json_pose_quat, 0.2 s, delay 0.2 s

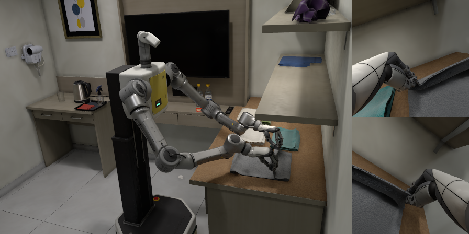R 780 -141 69, 48 9 -87, 87 2 48, 0, tips 17 41 135, 26 53 135, 10 57 138, -11 52 132. L 782 92 68, 45 -32 -83, -88 -5 -46, 0, tips 17 -40 135, 27 -52 135, 8 -55 137, -11 -51 132. Base. Camera 884 -1544 887, -37 86 -36, 93 37 -7
{"right": {"position": [0.780, -0.141, 0.069], "rotation": [0.147, 0.669, 0.699, 0.205], "gripper": 0.000, "thumb": [0.017, 0.041, 0.135], "index": [0.026, 0.053, 0.135], "middle": [0.010, 0.057, 0.138], "ring": [-0.011, 0.052, 0.132]}, "left": {"position": [0.782, 0.092, 0.068], "rotation": [0.054, -0.666, 0.686, -0.286], "gripper": 0.000, "thumb": [0.017, -0.040, 0.135], "index": [0.027, -0.052, 0.135], "middle": [0.008, -0.055, 0.137], "ring": [-0.011, -0.051, 0.132]}, "base": [0.000, 0.000, 0.000]}

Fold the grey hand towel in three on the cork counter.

{"right": {"position": [0.755, -0.140, 0.045], "rotation": [0.123, 0.673, 0.706, 0.185], "thumb": [0.021, 0.077, 0.118], "index": [0.021, 0.036, 0.127], "middle": [0.006, 0.041, 0.130]}, "left": {"position": [0.758, 0.093, 0.046], "rotation": [0.030, -0.668, 0.696, -0.263], "thumb": [0.022, -0.075, 0.118], "index": [0.020, -0.034, 0.127], "middle": [0.005, -0.041, 0.130], "ring": [-0.011, -0.052, 0.131]}}
